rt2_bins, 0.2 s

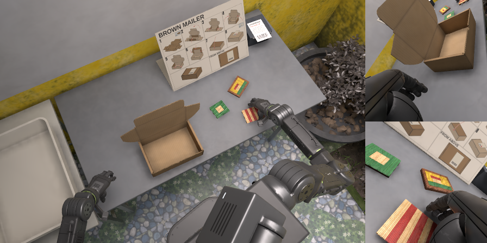R 349 -477 796, 2 8 -100, 95 -31 0, 81, tips 12 -11 103, 18 89 104, 3 90 106, -11 90 103, -23 88 86. L 444 217 934, 0 0 -100, -53 85 0, 79, tips 13 7 104, 17 -83 106, 3 -86 106, -10 -86 102, -23 -82 89. Base. Camera 145 100 2050, 28 -22 -93, -62 -78 0

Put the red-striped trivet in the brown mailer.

0 129 128 128 128 128 128 0 128 128 128 128 128 128 128 128 128 128 128 128 128 128 128 128 128 128 128 128 128 6 128 128 128 128 128 128 128 128 128 128 128 128 128 128 128 128 128 128
